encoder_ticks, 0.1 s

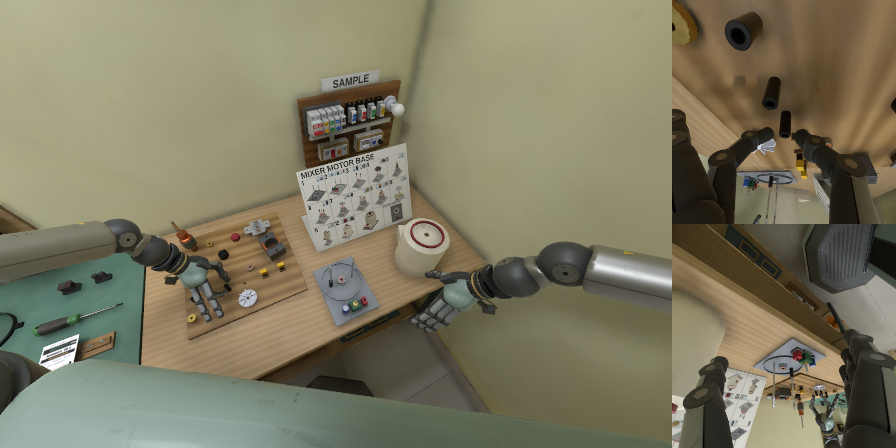R joints 93 70 -124 125 -37 -4 -29, 400 -206 947, 11 46 -88, -97 25 1, 126, tips 0 -75 145, 23 74 147, 0 74 147, -23 74 146. L joints 78 79 -116 100 -40 14 -58, 403 396 871, 8 -43 -90, 97 23 -2, 23, tips 0 21 145, 23 -103 129, 0 -20 147, -23 -102 129. Torso joints 848. Base. Head 7 51. Camera 130 9 1569, 62 7 -78, 11 -99 0
3103,2840,634,3476,1626,2002,1721,126,0,-75,145,23,74,147,0,74,147,-23,74,146,2934,2952,725,3181,1590,2212,1387,23,0,21,145,23,-103,129,0,-20,147,-23,-102,129,848,0,0,2048,2123,2628

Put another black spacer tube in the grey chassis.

3103,2841,634,3476,1626,2002,1720,126,0,-76,145,23,74,147,0,74,146,-23,74,146,2923,2944,723,3170,1602,2214,1386,23,0,21,145,23,-103,129,0,-20,147,-23,-102,129,848,0,0,2048,2123,2628
